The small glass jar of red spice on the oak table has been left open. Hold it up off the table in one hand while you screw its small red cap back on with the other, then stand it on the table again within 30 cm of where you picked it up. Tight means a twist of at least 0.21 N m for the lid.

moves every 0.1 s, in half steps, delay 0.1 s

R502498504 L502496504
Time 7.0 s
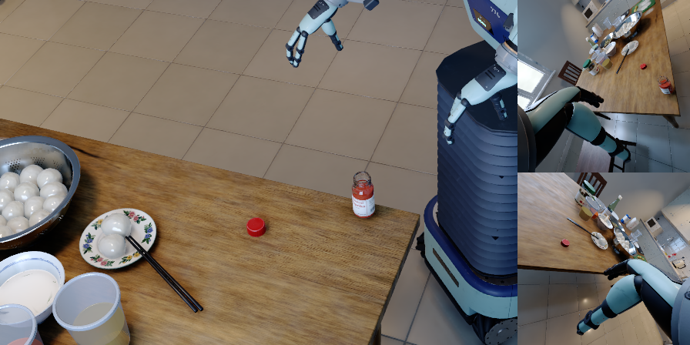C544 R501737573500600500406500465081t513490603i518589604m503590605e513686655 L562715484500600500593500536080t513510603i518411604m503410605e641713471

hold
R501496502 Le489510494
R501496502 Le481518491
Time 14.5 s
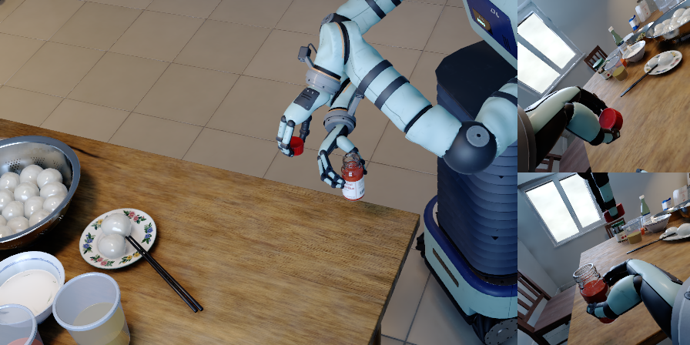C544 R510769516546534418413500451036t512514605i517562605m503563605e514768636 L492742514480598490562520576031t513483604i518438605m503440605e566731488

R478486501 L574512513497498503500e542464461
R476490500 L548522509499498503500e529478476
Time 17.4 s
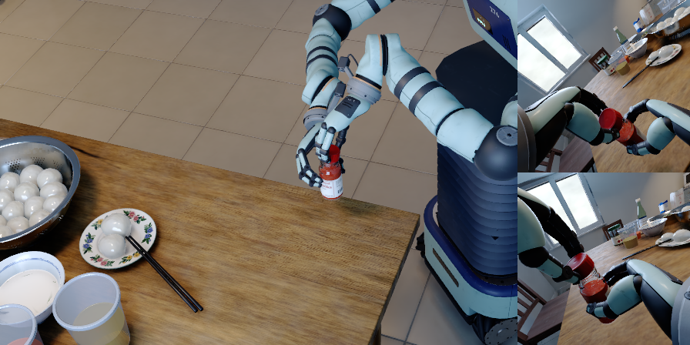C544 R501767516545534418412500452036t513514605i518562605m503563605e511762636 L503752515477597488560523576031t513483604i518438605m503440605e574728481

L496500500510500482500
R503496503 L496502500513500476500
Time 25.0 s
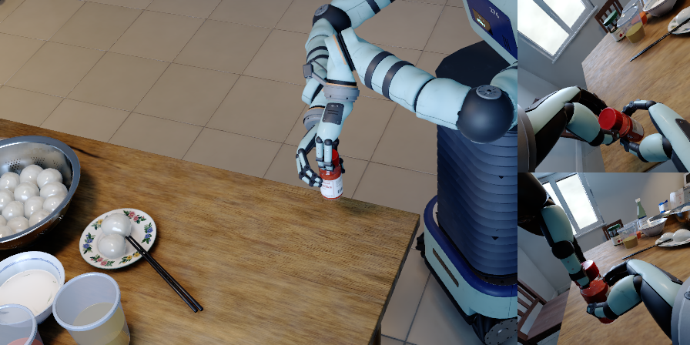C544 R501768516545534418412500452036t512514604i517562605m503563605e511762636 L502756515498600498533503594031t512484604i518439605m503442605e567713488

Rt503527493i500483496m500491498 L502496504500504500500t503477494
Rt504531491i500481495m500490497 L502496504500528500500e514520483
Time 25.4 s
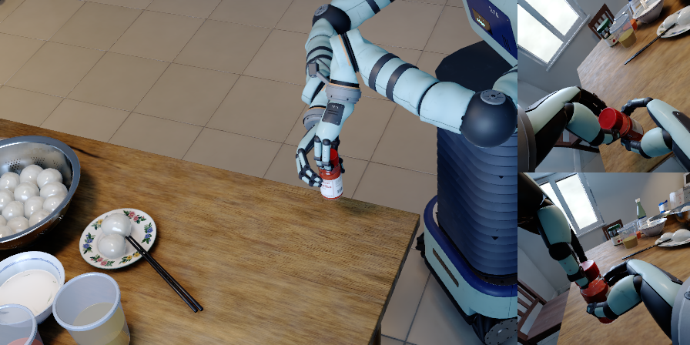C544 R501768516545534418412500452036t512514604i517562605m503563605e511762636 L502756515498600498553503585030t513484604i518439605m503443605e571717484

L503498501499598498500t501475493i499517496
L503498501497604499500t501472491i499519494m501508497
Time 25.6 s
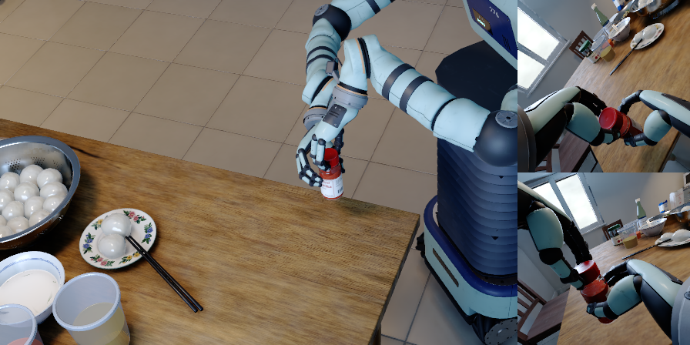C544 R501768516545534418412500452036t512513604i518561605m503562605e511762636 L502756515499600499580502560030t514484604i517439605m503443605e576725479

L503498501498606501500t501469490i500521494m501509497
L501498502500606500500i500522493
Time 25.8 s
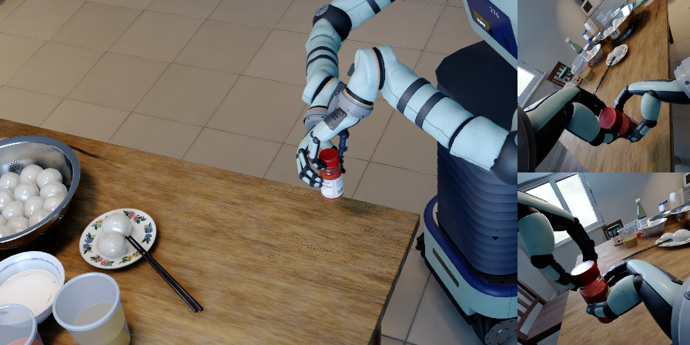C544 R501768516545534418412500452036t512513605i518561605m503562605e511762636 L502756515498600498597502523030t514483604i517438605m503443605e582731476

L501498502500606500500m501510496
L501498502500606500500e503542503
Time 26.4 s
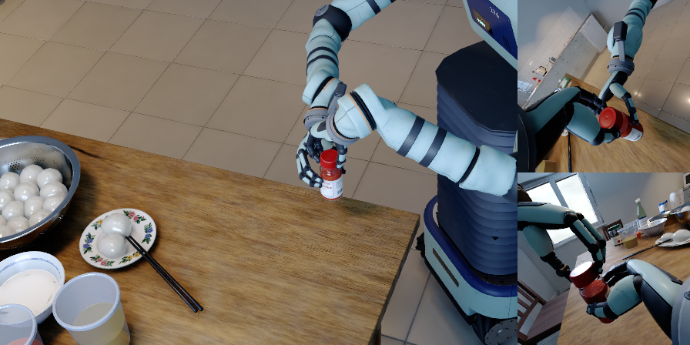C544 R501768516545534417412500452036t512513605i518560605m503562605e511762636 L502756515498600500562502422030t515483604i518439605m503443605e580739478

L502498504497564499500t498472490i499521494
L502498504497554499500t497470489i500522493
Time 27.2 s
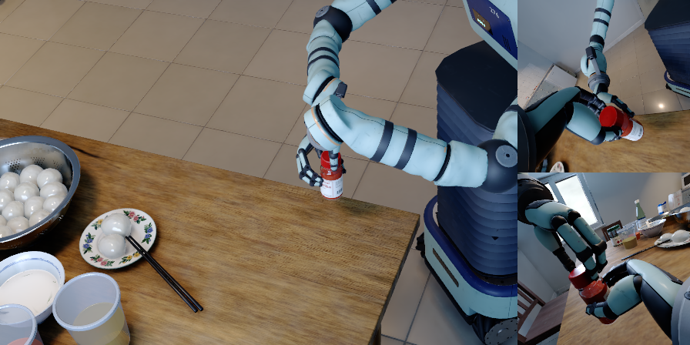C544 R501768516544534417412499453035t513512605i517560605m503561604e512763636 L502756515497600500521501402029t517483604i518438605m503443605e572737483

Lt492471489
L503498503
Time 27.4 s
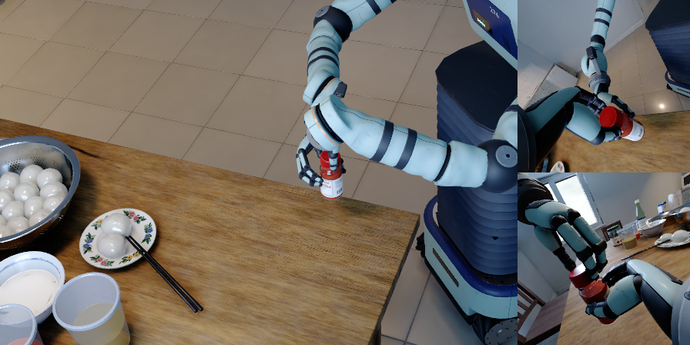C544 R501768516544534417412499453035t513512605i517560605m503561604e512763636 L501756515497600501522502402029t517483604i518438605m503443605e572738483

hold
Lt493475492i499519495m501508497
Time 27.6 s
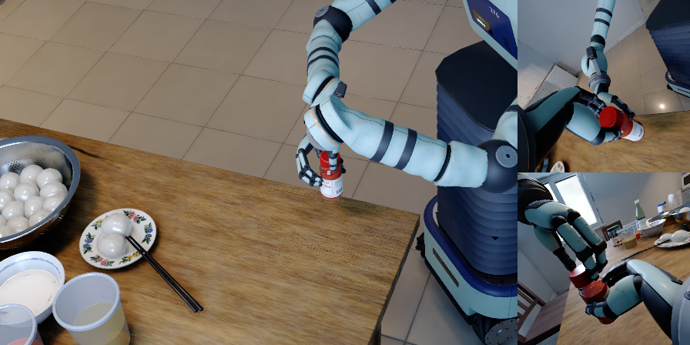C544 R501768516544534417412499453035t513512605i517560605m503561604e512763636 L501756515497600501522502402029t516483604i518438605m503443605e572738483

Rt502530491i500485496m500494499 L503498503497496499500t496489498i500508499m501503499
Rt502529492i500486497m500495499 L505498502497490499500t500501500i500499500m500499500
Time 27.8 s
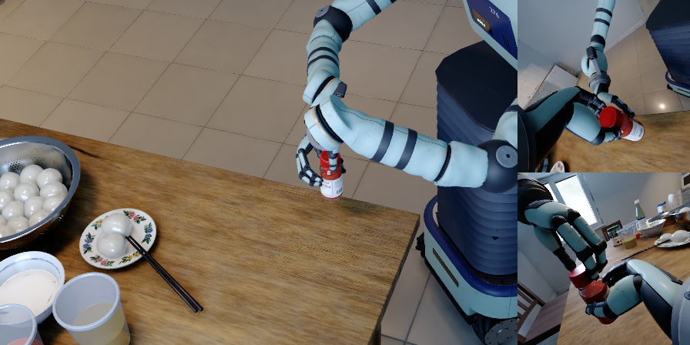C544 R501768516544534417412499453036t513512605i517560605m503561604e512763636 L501756515497600501523501403030t516483604i517438606m503443605e572738483

Rt502528492i500487497 L505498502498486501500t500501500m500499500
Rt503527493 L505498502500486500500t500501500i501498500m500498500
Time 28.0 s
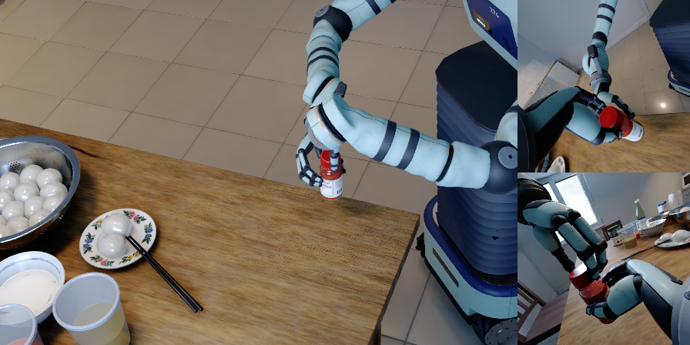C544 R501768516544534417412500453036t512512605i517560605m503562605e512763636 L502756515497600500527501404032t517484605i517437606m503442605e573738482

Ri500487497 L503498503500490500500t499502500i500498500m500497500
Rt505525494 L501498502500494500500t499504500i500496500m500494500
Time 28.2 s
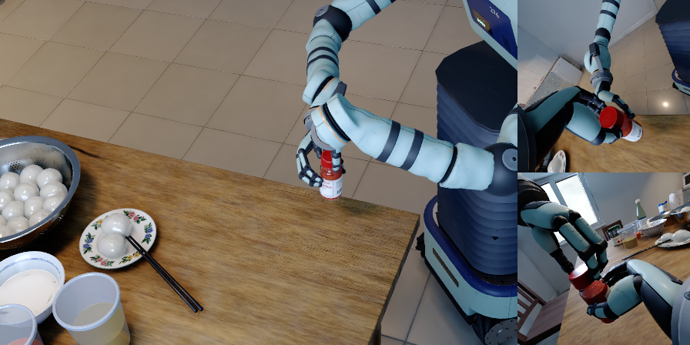C544 R501768516545534417412500452036t511513605i517561605m503562605e512762636 L502756515497600500532501405035t517485605i518435606m502441605e575738481

L503496503499496498500t498508500i500491500m501487500
L503492503497494499500t497511500i500488500m501482500
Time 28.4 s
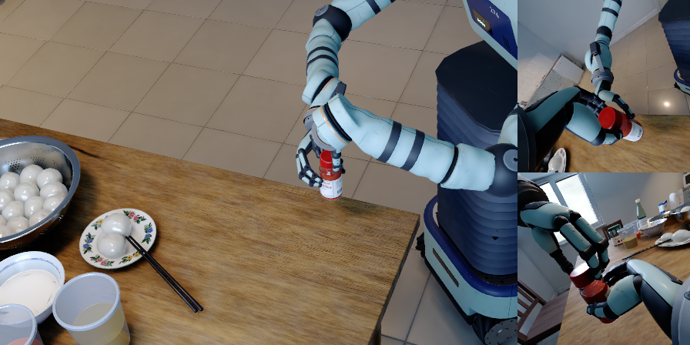C544 R501768516545534417412500452036t513513604i517561605m503562605e511762636 L502756515498600500534501406042t516489605i518432606m503435605e575738481

L502484504498496501500i500492500m501488500
L501478502t498505500i500497500m500495500
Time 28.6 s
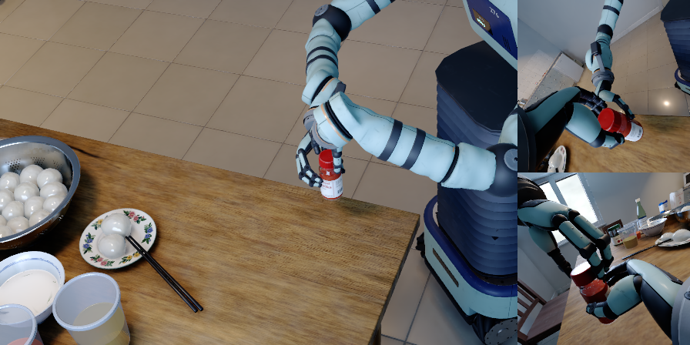C544 R501768516545534418412500452036t513513604i517561605m503562605e511762636 L502755515497600500535500406058t514495605i518424606m503424605e575738481

L503468501
L503458503
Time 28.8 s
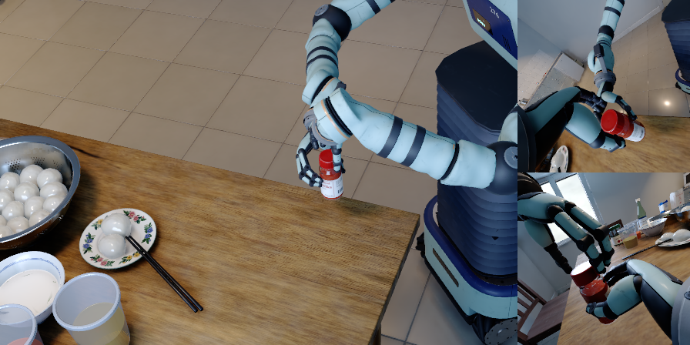C544 R501768516545534418412500452036t513513604i517562605m503562605e511762636 L502752515497600500535501406060t514497605i518424606m503424605e575736481

L503460503t499500500
L502466504
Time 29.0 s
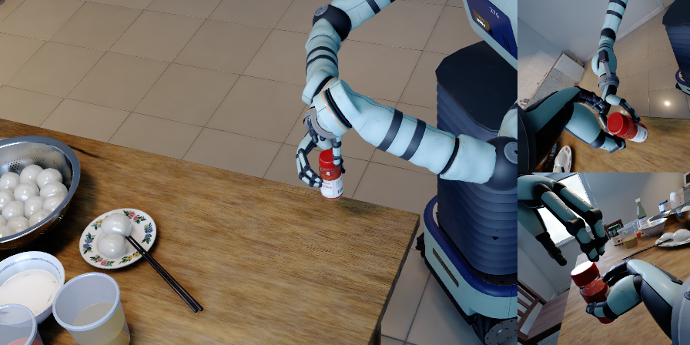C544 R501768516545534418412500452036t513513604i517562605m503562605e511762636 L502747515497600500535501406060t513497605i518424606m503424605e574733481

L502478504
hold
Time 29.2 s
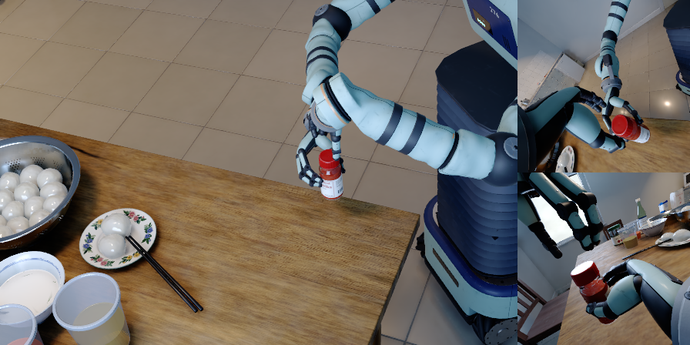C544 R501768516545534418412500452036t513513604i517562605m503562605e511762636 L502745515497600500535500406060t513497605i518424606m503424605e574732481

Rt502524495
hold
hold
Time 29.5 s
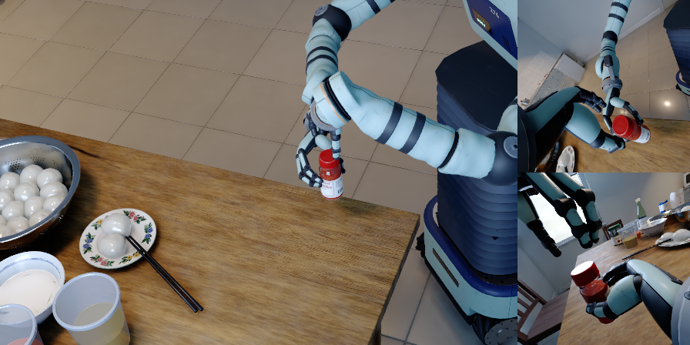C544 R501768516545534418412500452036t513513605i517562605m503562605e511762636 L502745515497600500535500406060t513497605i518424606m503424605e574731481

R503510503 L505490496
R501530502500498500500 L509486487
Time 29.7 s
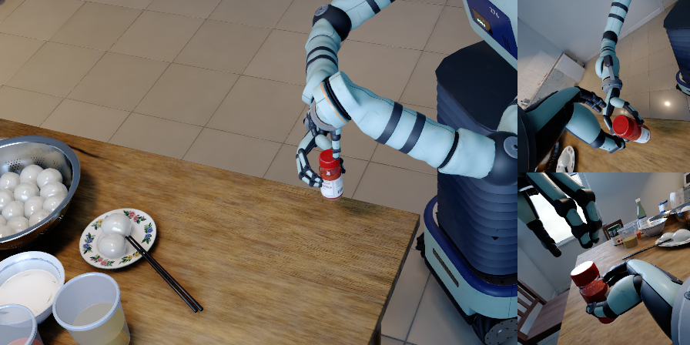C544 R501768516545534418412500452036t513513605i517562605m503562605e511762636 L502745515497600500535500406060t513497605i518424606m503424605e574731481

R501544502502496499500 L513480475
R501552502502496499500 L515474465
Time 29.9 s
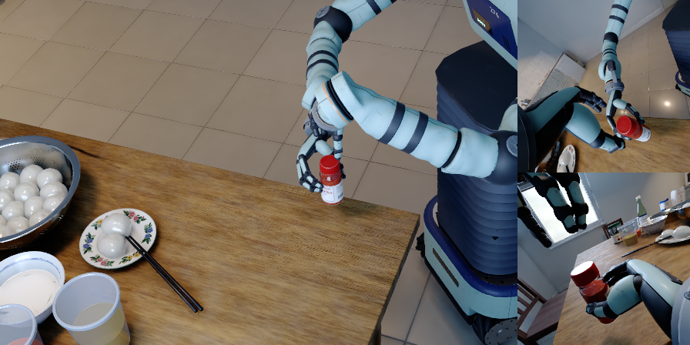C544 R501774516547534419413501450036t513513605i517561605m503562605e512764636 L503743511497600500535501407060t513497605i518424606m503424605e575730480

R503544501 L518472461
R503532503 L518472461
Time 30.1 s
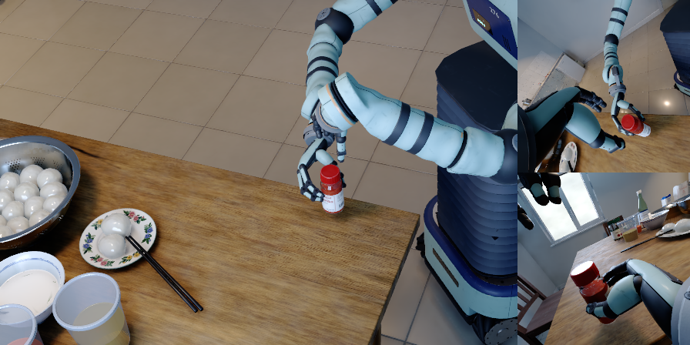C544 R501780516548534419414501450036t513513605i517561605m503562605e513765636 L505740507497600500535501407060t513497605i518424606m503424605e577728479

R502520504 L516474468
R502510504 L514478474
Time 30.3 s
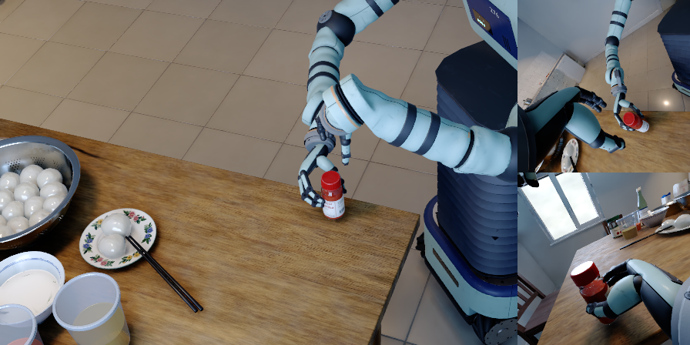C544 R501783516547534419414501450036t513513605i517561605m503562605e514766636 L507737503497600500535501406060t513497605i518424606m503424605e578726478

R503504503 L511482480
L507486486
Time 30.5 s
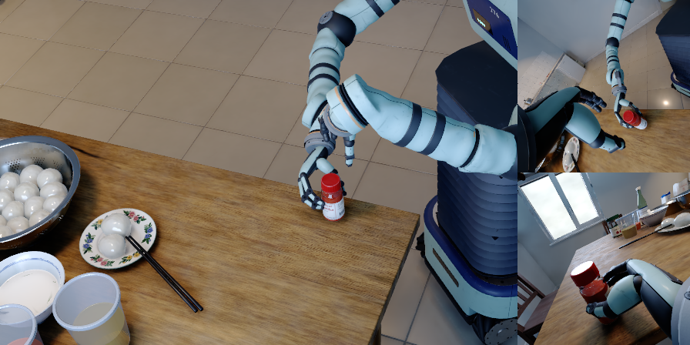C544 R501784516547535419414501450036t513513605i518562605m503562605e514766636 L508736500497600500535501406060t513497605i518424606m503424605e579725477

L506492493
hold
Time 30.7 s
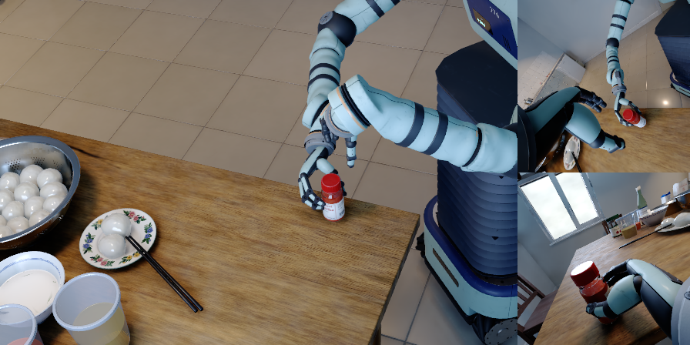C544 R501784516547535419414501450036t513513605i518562605m503562605e514766636 L508735499497600500535501406060t513497605i518424606m503424605e580724477

hold
R503498503500498500500t501521495i500488497m500494499 L502496504
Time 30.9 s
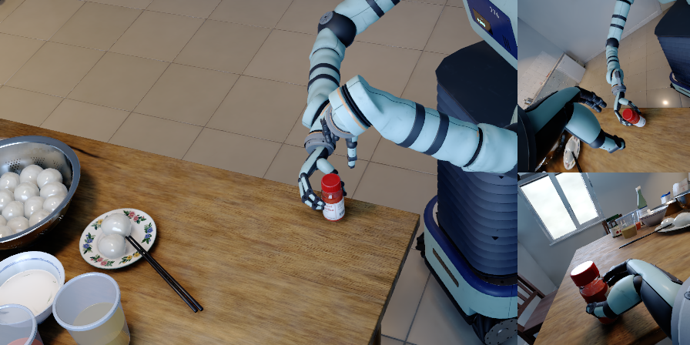C544 R501784516547535419414501450036t513513605i518562605m503562605e514766636 L508735499497600500535501406060t513497605i518424606m503424605e580724477

Rt500509499i500495499m500498500
Rt500499500i499500500m500501500
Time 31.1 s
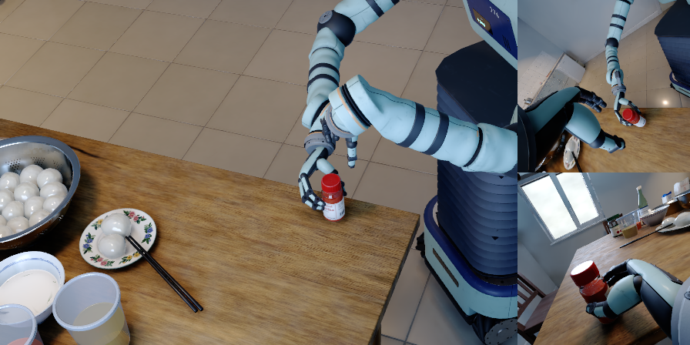C544 R501784516548535419414501449037t513513605i518562605m503563605e513766636 L508735499497600500535501406060t513497605i518424606m503424605e580724477

Ri500501500
Rt500498500i500501500m500501500
Rt500498500i500502500m500502500
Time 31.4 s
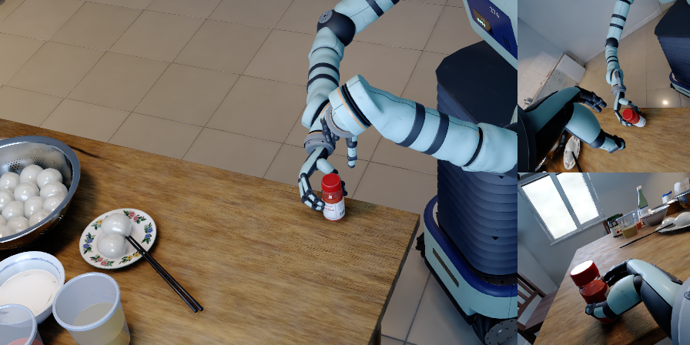C544 R501784516548535419414501449041t513511605i518564605m503564605e513766636 L508735499497600500535501406060t513497605i518424606m503424605e580724477

Rt500496500i500505500m500505500
Rt499492500i500510500m500510500
Ri500509500
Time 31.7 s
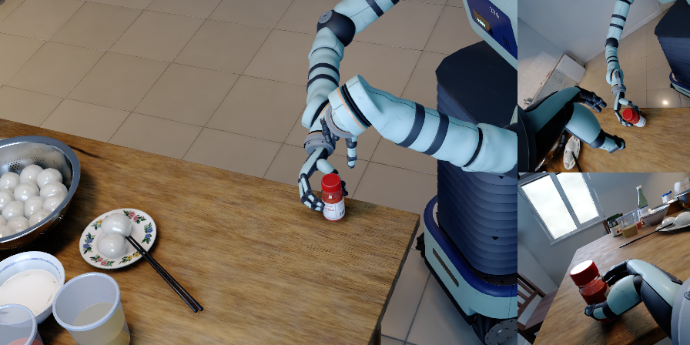C544 R501784516548535419414501449046t513509605i518567605m503567605e513766636 L508735499497600500535501406060t513497605i518424606m503424605e580724477

Rt500496500
hold
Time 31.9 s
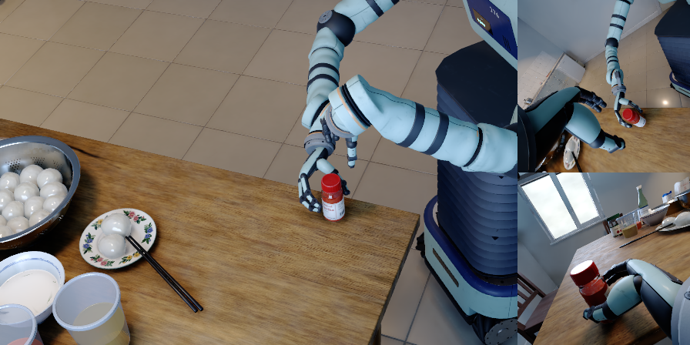C544 R501784516548535419414501449055t513505605i518572606m503573605e513766636 L508735499497600500535501406060t513497605i518424606m503424605e580724477

R499492507
R496488515
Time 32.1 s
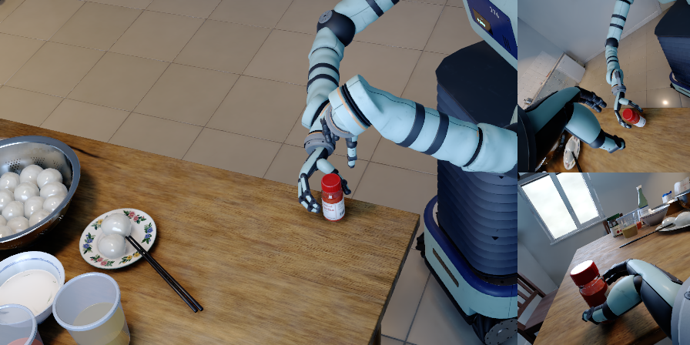C544 R501784516548535419414501449058t513503605i518574605m503574605e513765636 L508735499497600500535501406060t513497605i518424606m503424605e580724477

R490484526
R482478539
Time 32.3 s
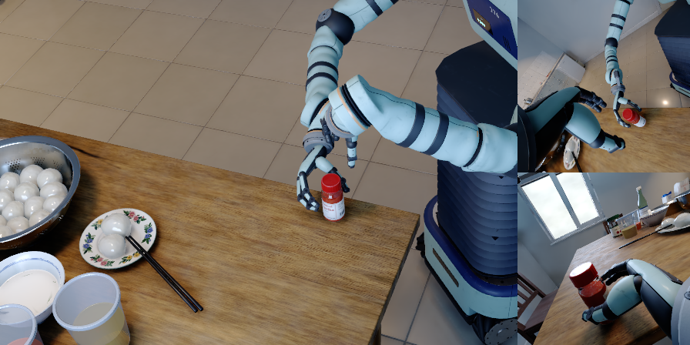C544 R500783518548535419414501449058t513503605i518574605m503574605e512764638 L508735499497600500535501406060t513497605i518424606m503424605e580724477

R476470548500500500500
R471466557
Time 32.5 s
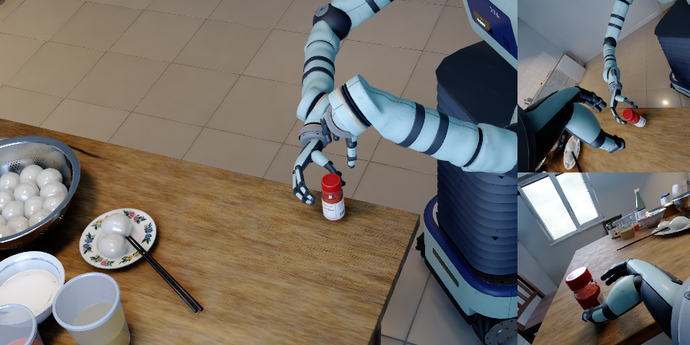C544 R497780522548535419414501449058t513503605i518574605m503574605e510761643 L508735499497600500535501406060t513497605i518424606m503424605e580724477

R474468554
R479472545
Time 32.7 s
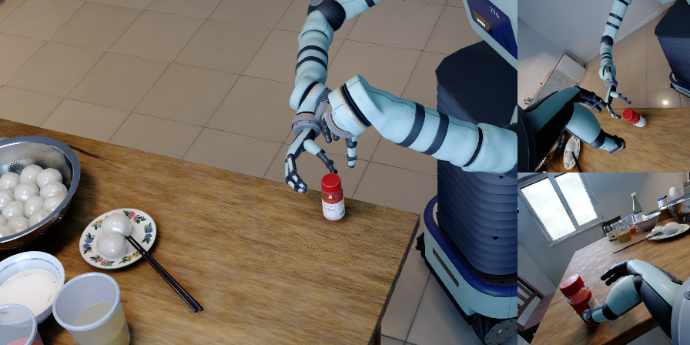C544 R494778527548535419414501449058t513503605i518574605m503574605e508759646 L508735499497600500535501406060t513497605i518424606m503424605e580724477

R486480533
R494486520
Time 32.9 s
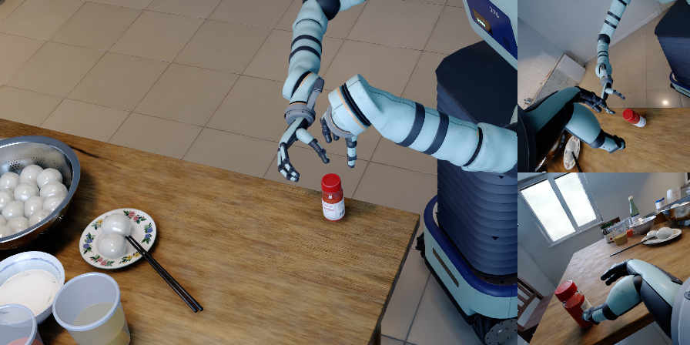C544 R490775533548535419414501449058t513503605i518574605m503574605e506753652 L508735499497600500535501406060t513497605i518424606m503424605e580724477

R500492511
R504494505
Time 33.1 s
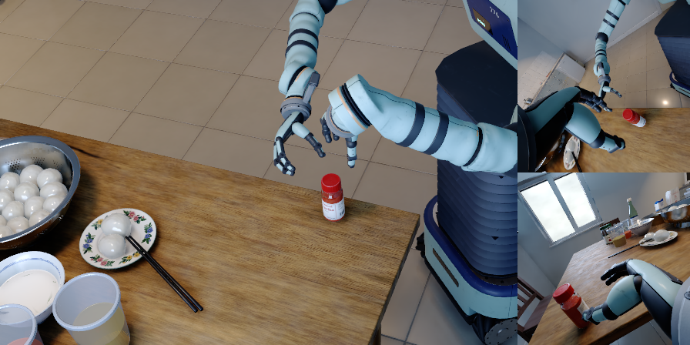C544 R489774534548535419414501449058t513503605i518574605m503574605e505752653 L508735499497600500535501406060t513497605i518424606m503424605e580724477

hold
hold
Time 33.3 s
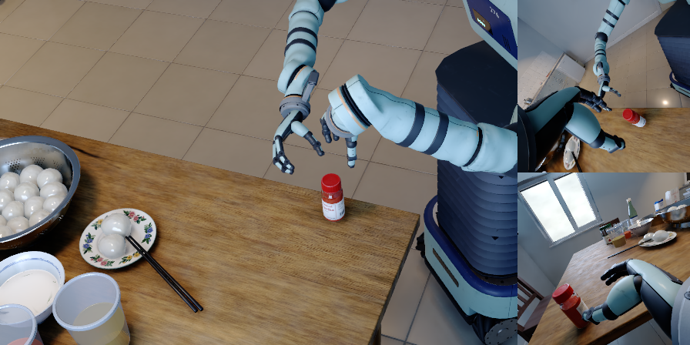C544 R489774535548535419414501449058t513503605i518574605m503574605e505751653 L508735499497600500535501406060t513497605i518424606m503424605e580724477

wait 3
R507496501
hold
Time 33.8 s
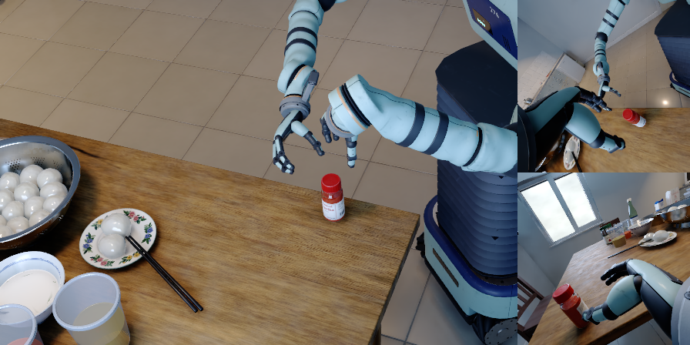C544 R489774535548535419414501449058t513503605i518574605m503574605e505751653 L508735499497600500535500406060t513497605i518424606m503424605e580724477

hold
hold
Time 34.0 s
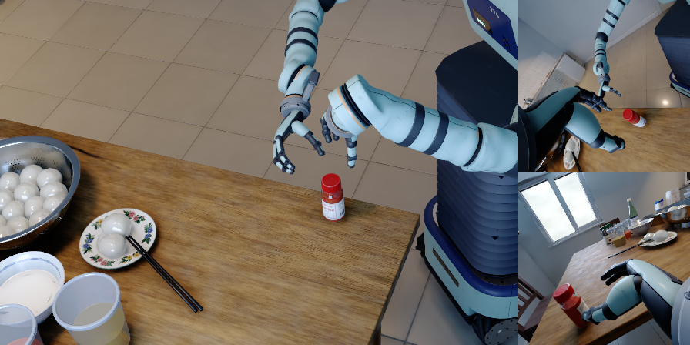C544 R490774535548535419414501449058t513503605i518574605m503574605e505752653 L508735499497600500535501406060t513497605i518424606m503424605e580724477

hold
hold
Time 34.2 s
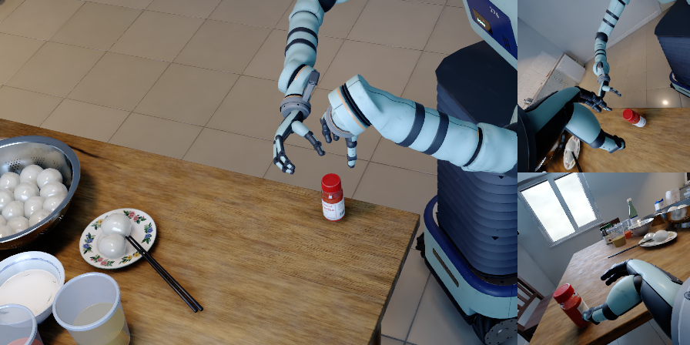C544 R490774534548535419414501449058t513503605i518574605m503574605e505752653 L508735499497600500535500406060t513497605i518424606m503424605e580724477

hold
hold
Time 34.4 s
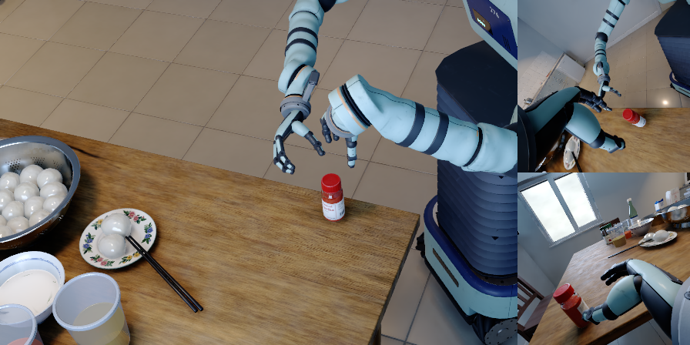C544 R490774534548535419414501449058t513503605i518574605m503574605e505752653 L508735499497600500535500406060t513497605i518424606m503424605e580724477

hold
hold
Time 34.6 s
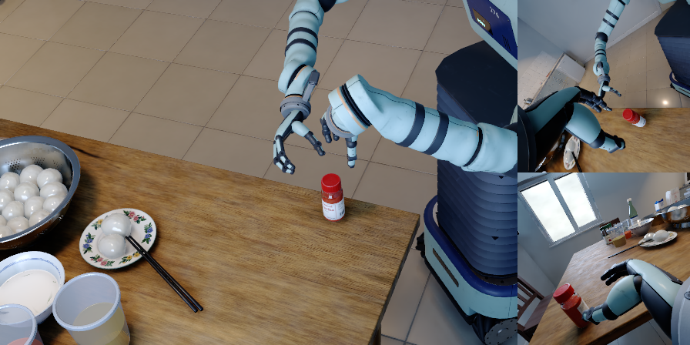C544 R490774534548535419414501449058t513503605i518574605m503574605e505752653 L508735499497600500535500406060t513497605i518424606m503424605e580724477

done
